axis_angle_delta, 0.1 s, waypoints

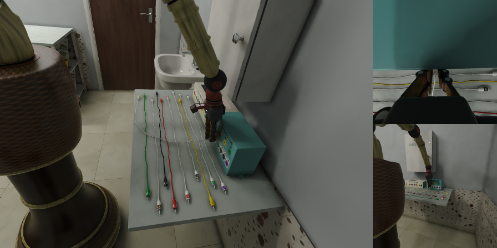R 681 -300 63, 14 -4 -99, -32 -95 -1, 11. Base. Camera 207 -769 604, 46 66 -60, 86 -50 11

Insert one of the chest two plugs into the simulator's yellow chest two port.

position: -0.2 0.1 -0.1; rotation: -0.69 0.27 -0.67 0.1; gripper: 1.9
base: 0.0 0.0 0.0
